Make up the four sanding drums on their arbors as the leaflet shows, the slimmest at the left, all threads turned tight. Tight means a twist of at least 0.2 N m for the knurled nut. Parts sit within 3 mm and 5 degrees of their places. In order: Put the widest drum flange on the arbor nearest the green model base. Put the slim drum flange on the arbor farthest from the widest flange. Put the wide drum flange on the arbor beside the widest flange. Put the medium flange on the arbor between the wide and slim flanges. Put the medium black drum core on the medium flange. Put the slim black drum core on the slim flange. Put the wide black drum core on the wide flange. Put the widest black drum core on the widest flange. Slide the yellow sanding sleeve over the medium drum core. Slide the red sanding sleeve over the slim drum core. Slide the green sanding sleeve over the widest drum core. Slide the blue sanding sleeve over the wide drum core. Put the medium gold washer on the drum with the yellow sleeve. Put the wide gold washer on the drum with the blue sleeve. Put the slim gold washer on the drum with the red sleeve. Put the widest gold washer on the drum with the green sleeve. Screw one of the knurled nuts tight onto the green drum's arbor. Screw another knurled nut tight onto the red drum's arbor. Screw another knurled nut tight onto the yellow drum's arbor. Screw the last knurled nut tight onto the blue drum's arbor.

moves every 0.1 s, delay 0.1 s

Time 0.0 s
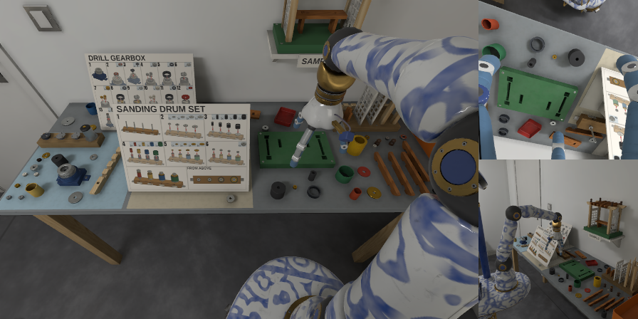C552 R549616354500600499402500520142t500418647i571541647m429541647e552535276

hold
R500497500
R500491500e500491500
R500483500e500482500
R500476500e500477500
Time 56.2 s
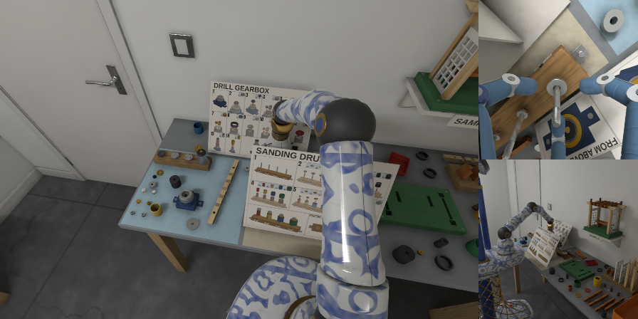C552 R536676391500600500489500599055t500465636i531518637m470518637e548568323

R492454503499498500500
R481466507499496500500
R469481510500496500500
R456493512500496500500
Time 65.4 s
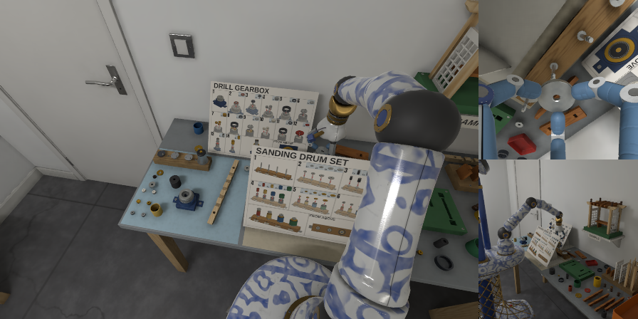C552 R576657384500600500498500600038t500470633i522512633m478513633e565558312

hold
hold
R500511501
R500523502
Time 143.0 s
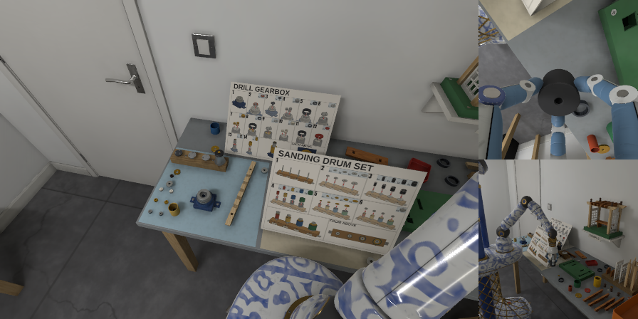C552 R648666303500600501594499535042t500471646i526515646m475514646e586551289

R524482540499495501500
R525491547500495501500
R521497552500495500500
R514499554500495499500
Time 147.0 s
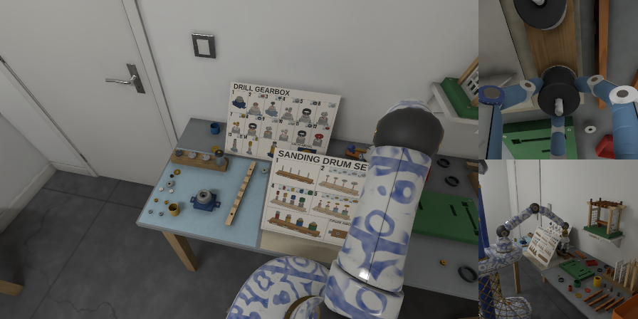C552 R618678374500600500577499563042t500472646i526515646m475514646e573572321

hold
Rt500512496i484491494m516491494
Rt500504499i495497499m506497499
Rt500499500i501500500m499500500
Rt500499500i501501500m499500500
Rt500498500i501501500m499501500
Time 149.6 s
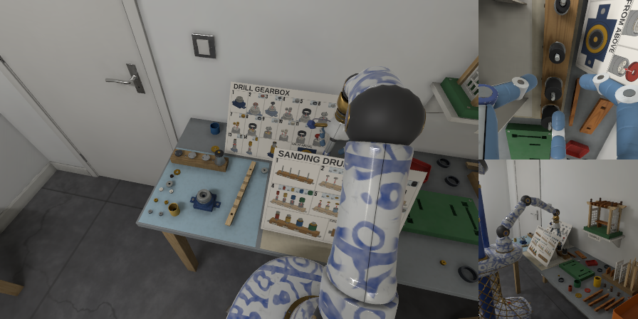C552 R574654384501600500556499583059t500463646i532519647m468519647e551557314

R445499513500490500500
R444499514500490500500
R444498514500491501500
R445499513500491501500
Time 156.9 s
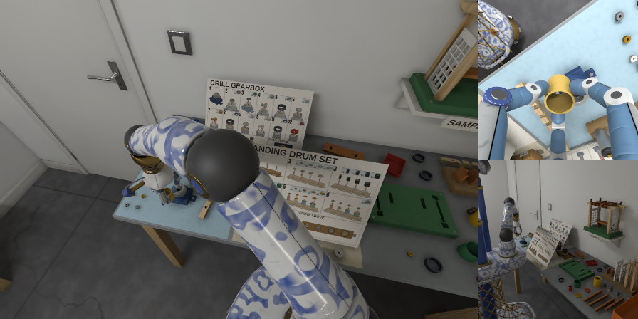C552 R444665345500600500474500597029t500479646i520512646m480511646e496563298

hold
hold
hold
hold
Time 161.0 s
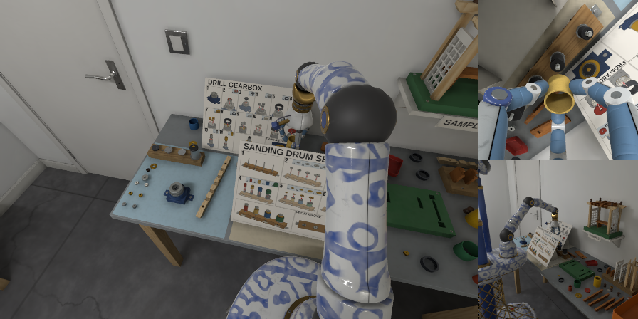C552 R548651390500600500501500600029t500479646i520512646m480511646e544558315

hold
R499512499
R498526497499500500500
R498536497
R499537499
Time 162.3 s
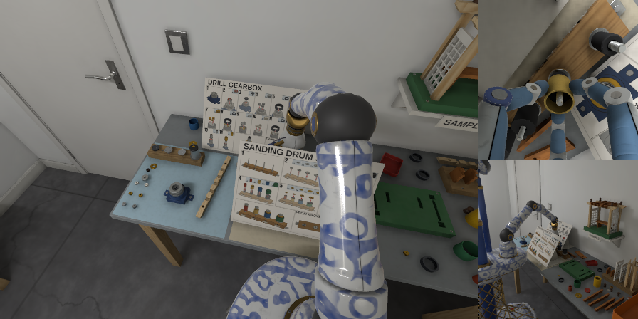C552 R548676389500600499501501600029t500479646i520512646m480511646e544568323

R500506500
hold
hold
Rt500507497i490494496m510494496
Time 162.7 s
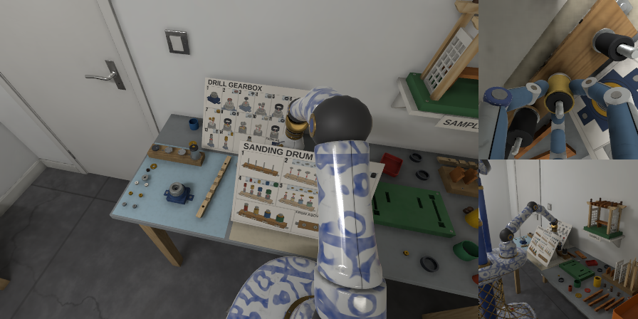C552 R548678390500600500501500600030t500478646i520512646m480511646e544569324

Rt500500501i499500500m501500500
Rt500499500i501500500m499500500
Rt500499500i501501500m499501500
Rt500498499i501501500m499501500
Rt500498500i502501500m498501500
Rt500494500i505503500m495503500
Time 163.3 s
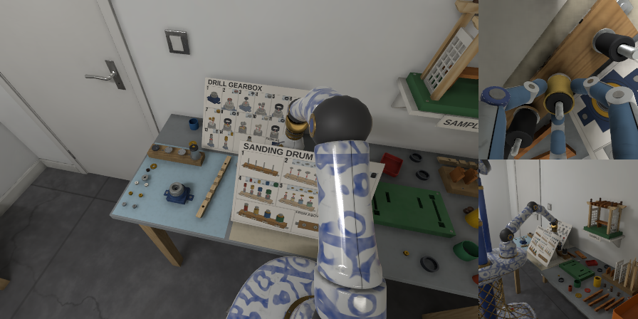C552 R548679389500600500501500600035t500475646i522513646m478512646e544569324

Rm496503500
Ri503501500
hold
R501494500t500499500
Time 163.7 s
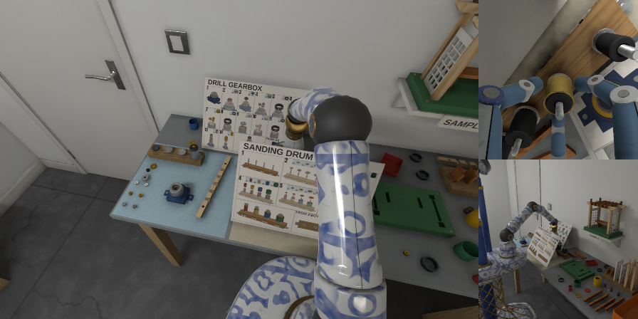C552 R548679389500600500501500600045t500470646i526515646m474515646e544569324

R501485500
R500473500500501500500
R500459500500502500500
R507452498500505500500
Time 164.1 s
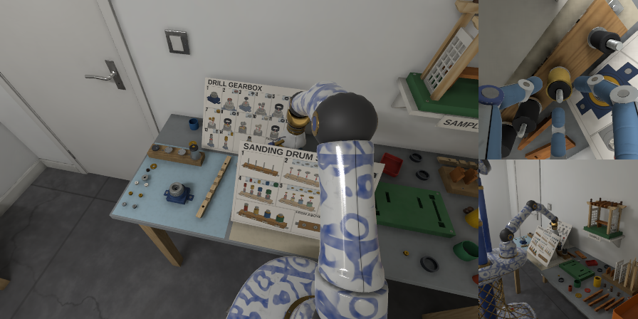C552 R548668389500600500503500600045t500469646i527515646m474515646e544564320

R517452495500510500500
R529457493500513500500
R539464491499514500500
R545470489499514500500
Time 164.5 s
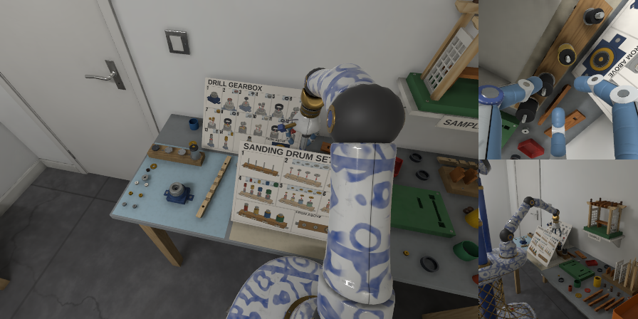C552 R559650387500600500519500598045t500469646i527515646m474515646e548556313

R549473488499515500500
R549475487500515500500
R549475488500514500500e512496493
R549476487499514500500e512498495
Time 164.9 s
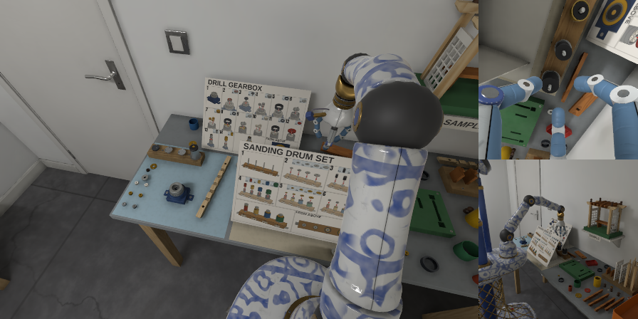C552 R579639382499600500540500592045t500469646i527515646m474515646e554553308

R549477486499514500500
R549479484500514499500
R549480480500514499500
R547483475500514500500
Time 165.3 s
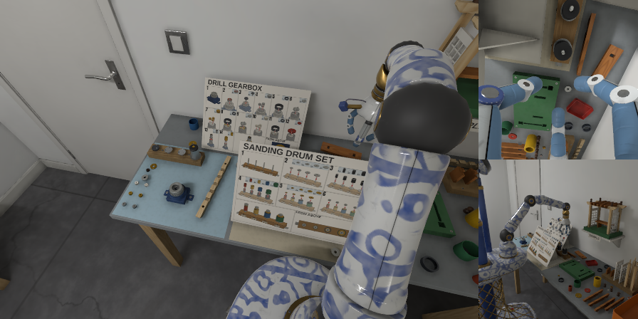C552 R600629375500600500558500582045t500469646i527515646m474515646e561552306

R546489471500514500500
R544496467499514499500
R542502465499514499500
R540509463500515500500
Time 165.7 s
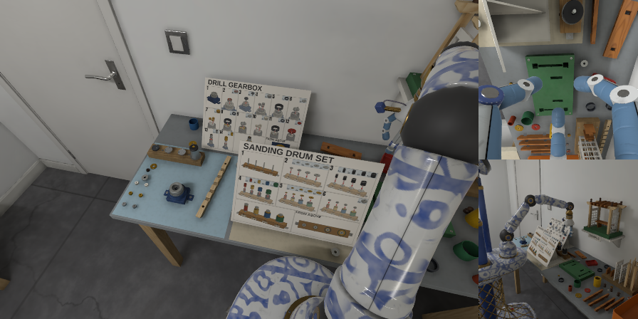C552 R619627362500600500573500568045t500469646i527515646m474515646e567550301

R538515462500514500500
R535519461500514500500
R534522461500514499500
R534523461500514499500
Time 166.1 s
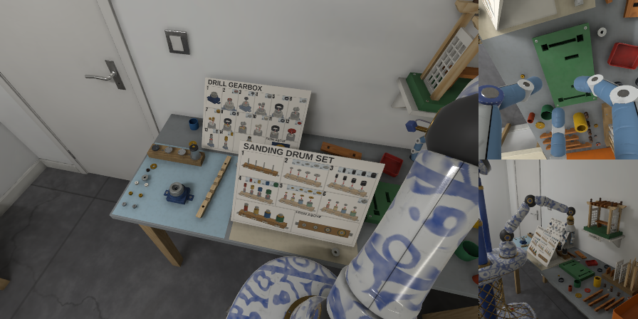C552 R634635346499600500586500551045t500469646i527515646m474515646e573550298

R534523460499514500500
R534522461499514500500
R534523461500515499500
R533523461500515499500
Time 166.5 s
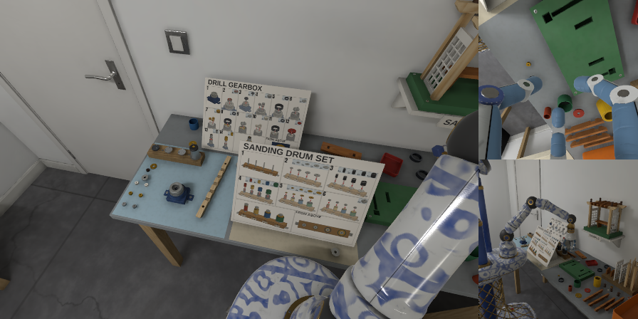C552 R649645330499600500595501532045t500469646i527515646m474515646e581553296

R533522462500514500500
R534522462500513500500
R534523461500514499500
R532523461500514499500
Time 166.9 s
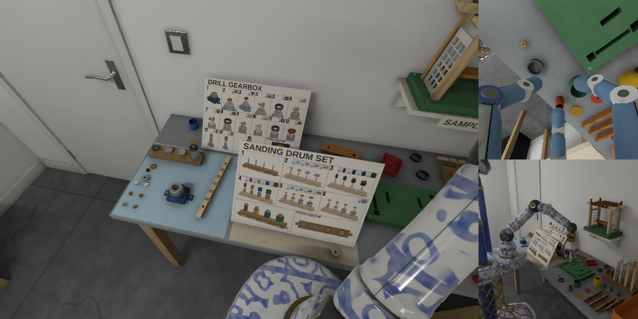C552 R663654314499600500599501511045t500469646i527515646m474515646e592559294

R532522461500514499500
R534523461500514499500
R533522462500514499500
R528520467500512499500
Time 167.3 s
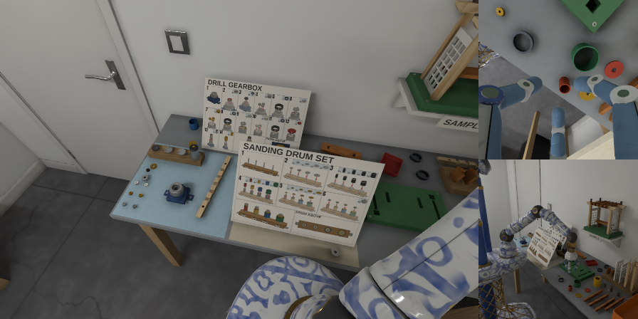C552 R677664297499600500600501491045t500469646i527515646m474515646e604568290

R522515474500509499500
R514509484500506499500
R506504493500503500500
hold
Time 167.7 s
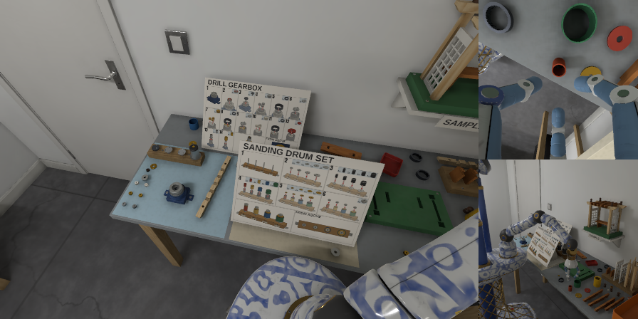C552 R684669290499600500598500481045t500469646i527515646m474515646e610573288

hold
hold
hold
R500510501500500499500t500502500i498499500m502499500
R500522502i497499499m503498499
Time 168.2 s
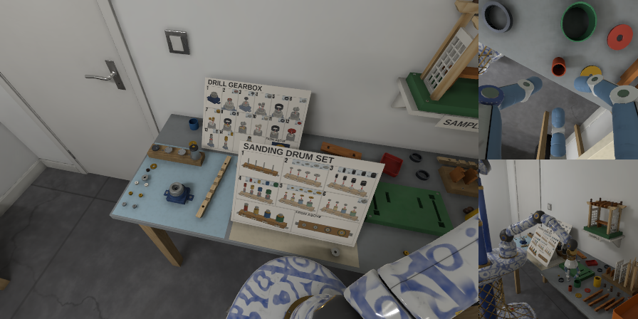C552 R684670290500600500598500481045t500470646i526515646m474515646e610574288

R500533502t500508497i490494496m511494496
R500537501t500501500i499500500m501499500
R500534500t500505499i494497499m506496499
R500525500t500497502i504502503m496502503
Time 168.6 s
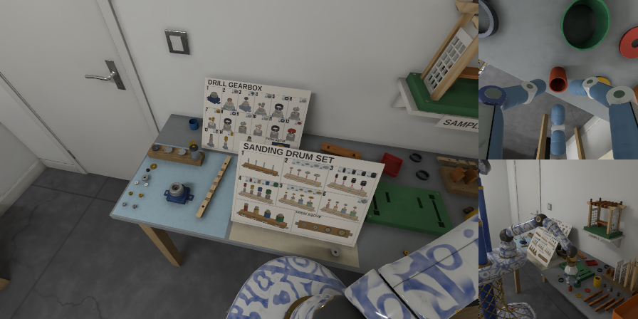C552 R684684291500600500598500481034t500474645i521512645m479512645e613581289

R500518500m496502501
R500512500
R500506500i502501500
hold
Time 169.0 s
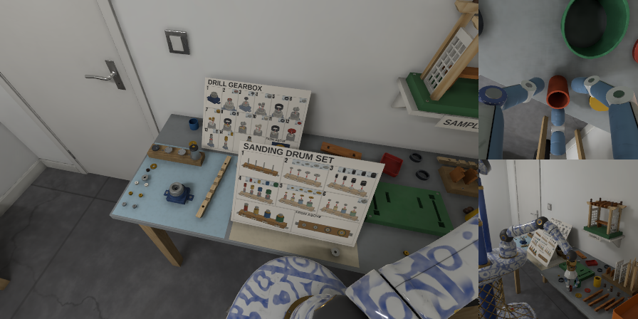C552 R684690290500600500598500481040t500472647i524514647m476514646e615584289

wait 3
Rt500503500i498499500m502499500
Rt500505500i496498500m504498500
Rt500505500
Rt500505500i496498500m504498500
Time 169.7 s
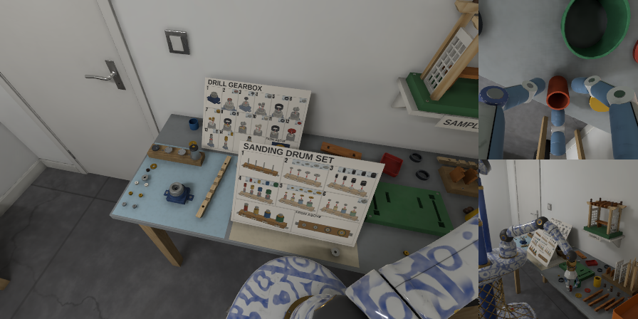C552 R684690291500600500598500481035t500476647i522513646m478513646e615584289

Rt500505500i496498500m504498500
Rt500505500i496498500
Rt500505500i496498500m504498500
Rt500503500i498499500m504498500
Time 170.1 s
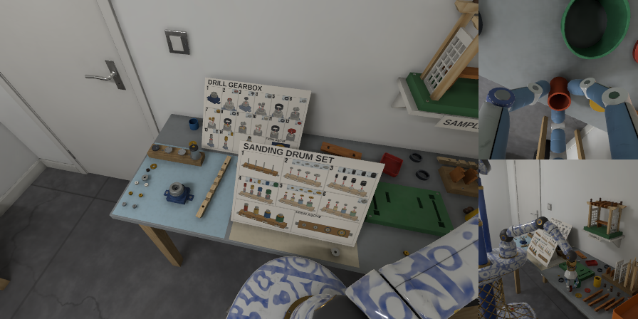C552 R684690291500600500598500481025t500481647i518511647m481511646e615584289

Rt500504498i495497498m504497498
Rt500510495i487492494m512493494
Rt500515492i480488489m519489489
Rt500516492i480488488m519489489
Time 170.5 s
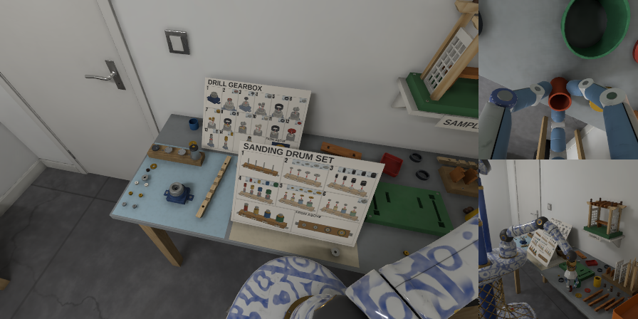C552 R684690291500600500598500481022t500483646i517510647m483510646e615584289

R500498500t500515492m519489489
R500490500
R500480500
R499466500500499500500t500514493e490483501
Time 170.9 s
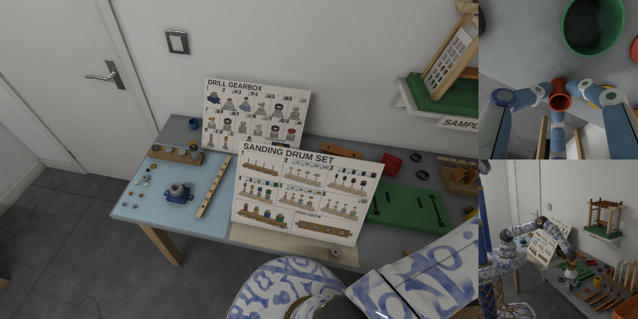C552 R684686291500600500598500481021t500484646i516510646m483510646e614581289

R498455501500498500500
R494451507500494500500
R488453515500491501500
R480461525499489501500
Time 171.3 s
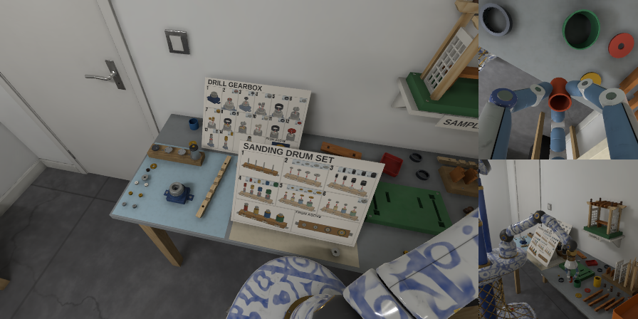C552 R681666294501600500599499489021t500484646i516509646m483510646e607570289

R473469535499488501500
R469479541500488500500
R467486542500488501500
R466490542500488501500
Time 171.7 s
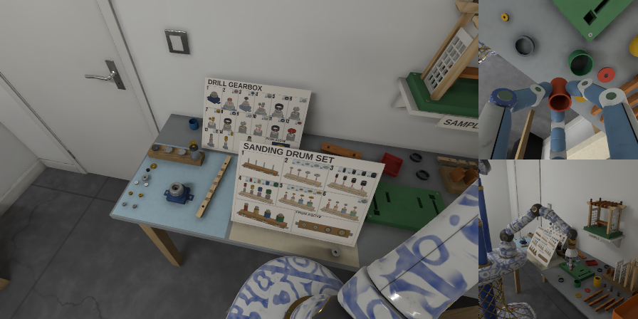C552 R669656310501600500600499507021t500484646i516509646m483510646e595561294

R466492543500488501500
R466493544500488500500
R466493545500488500500
R466493543500488501500
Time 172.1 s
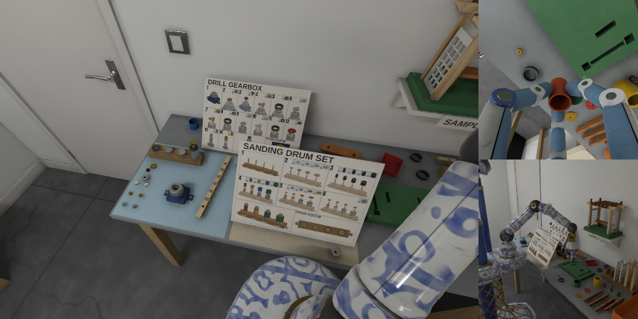C552 R654653328501600500597499524021t500484646i516509646m483510646e585557298

R467493543500488501500i481490488m520490489
R466493544500488501500
R466493543500488500500
R465492543500488500500
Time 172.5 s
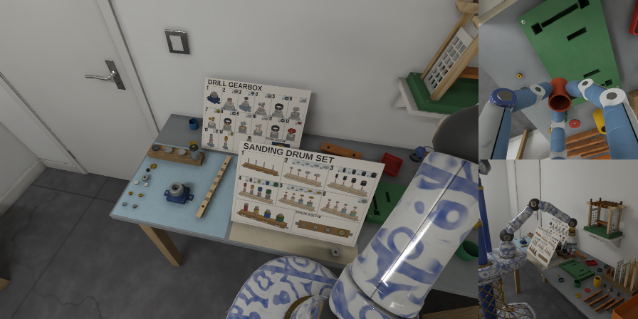C552 R640650346501600500591500541021t500484646i516510646m483510646e578556303

R465492544500488500500
R464494542500488501500
R462495540500488501500
R458496536501488500500
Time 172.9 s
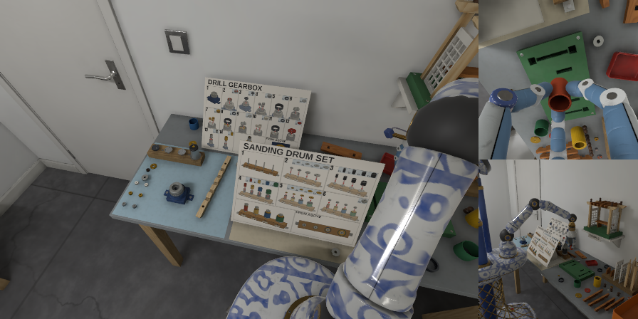C552 R624648363500600499583500556021t500484646i516510646m483510646e571557308

R454498530501489500500
R451500524500488500500
R448502521500488500500
R447504518500488501500
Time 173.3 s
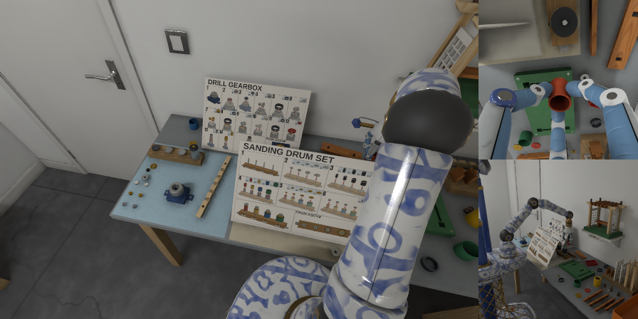C552 R604648374501600500572500570021t500484646i516510646m483510646e563556310

R446504515500488501500
R448504514500488501500e476497503
R446503515500488500500e476499503
R446504515500489500500e479500503
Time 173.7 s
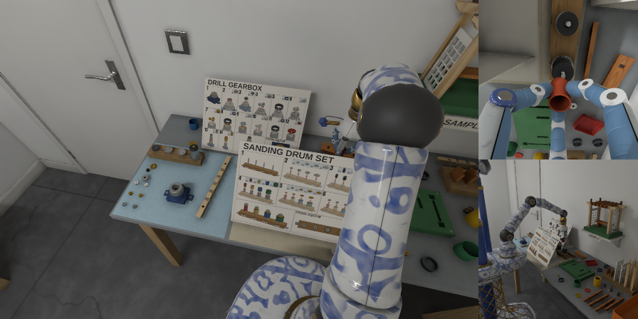C552 R581649380500600500558500581021t500484646i516510646m483510646e553555311

R447504514500488500500e480502504
R447504515500488501500
R447504515500488501500
R446504515500488501500
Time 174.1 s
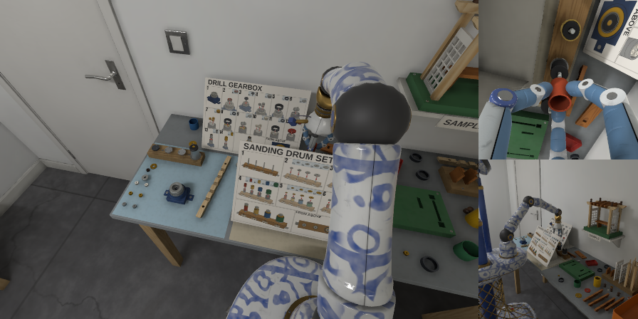C552 R559651386500600500543500590021t500484646i516510646m483510646e545557313

R446504514500488500500i481490489m521491488
R447504514501488500500
R449504514501489500500
R459503511500491501500
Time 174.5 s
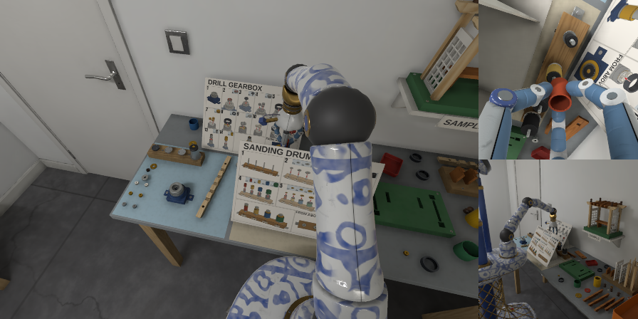C552 R536653392501600500527500596021t500484646i517510646m483510646e537561317

R471502508500494501500
R485501504501497500500
hold
hold
